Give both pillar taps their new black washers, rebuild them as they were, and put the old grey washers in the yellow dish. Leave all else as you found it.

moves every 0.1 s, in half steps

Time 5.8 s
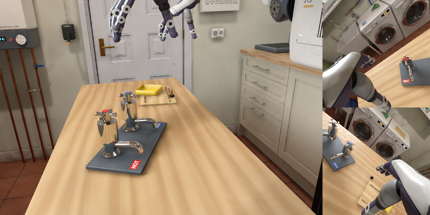C520 R514518487500600500402500481096t515488623i521606624m504606625r487607622l472604602e586442555 L492507383500600500598500519096t515512623i521394624m504394625r487393622l472396602e572480329

hold
R500506500 L500506500
R500518500e500518500 L500520500e500518500
R500538500e500536500 L500538500e500536500
R500552500e500550500 L500554500e500552500
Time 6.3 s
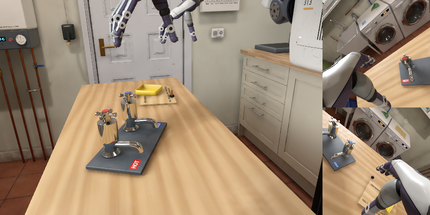C520 R515522487500600500402500481096t515488623i521606624m504606625r487607622l472604602e586445554 L492511383500600500598500519096t515512623i521394624m504394625r487393622l472396602e572483329

R498560501e496552501 L499558498e499554498
R500554500e497548500 L500554500e500550500
R500548500e500546500 L500546500e500546500
R500538500e503546500 L500538500e498544501
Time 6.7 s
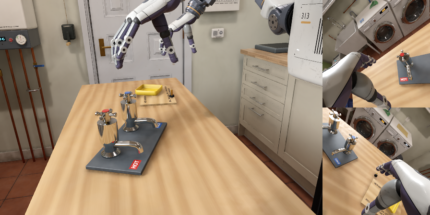C520 R514532487500600500402500481096t515488623i521606624m504606625r487607622l472604602e585454554 L492522383500600500598500519096t515512623i521394624m504394625r487393622l472396602e572493328

R500526500e506540501 L500526500e500536503
hold
hold
hold
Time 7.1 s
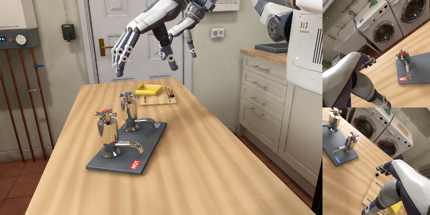C520 R514535487500600500402500481096t515488623i521606624m504606625r487607622l472604602e586459555 L492525383500600500598500519096t515512623i521394624m504394625r487393622l472396602e572498329

hold
hold
hold
L500502500r500501500
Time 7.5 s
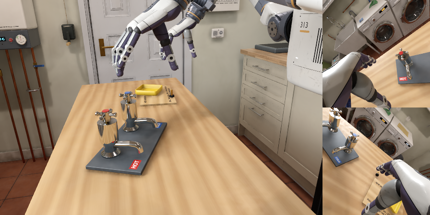C520 R514536487500600500402500481096t515488623i521606624m504606625r487607622l472604602e586459555 L492525383500600500598500519096t515512623i521394624m504394625r487393622l472396602e572498329

Li501500500m501500500r500518501l500505503
Li502500500r501547490l503533506
Li502500500m502500500r502562461l507560489
Lr502543450l507556460
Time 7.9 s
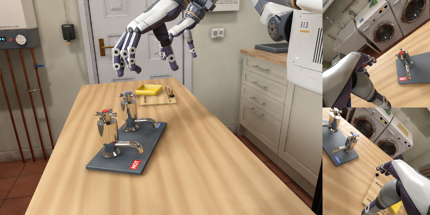C520 R514536487500600500402500481096t515488623i521606624m504606625r487607622l472604602e586459555 L492525383500600500598500519096t515512623i523395624m505394625r488443608l476433607e572498329

Lr501516459l502528455
Lr501502481l501505473
Ll501499492
Lr500500498l501500498
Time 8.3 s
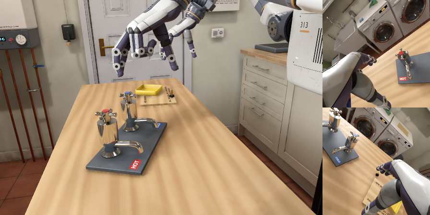C520 R514536487500600500402500481096t515488623i521606624m504606625r487607622l472604602e586459555 L492525383500600500598500519096t515512623i523394624m506394625r490460567l479462563e572498329

Ri499500500m500495500r500499500 Ll501500498
Ri497500500m500471496r500482501l500495503 Lr500500499l500500498
Ri495500500m501447477r501452490l503467506 Ll500500498
Rm502448460r502438461l507440489
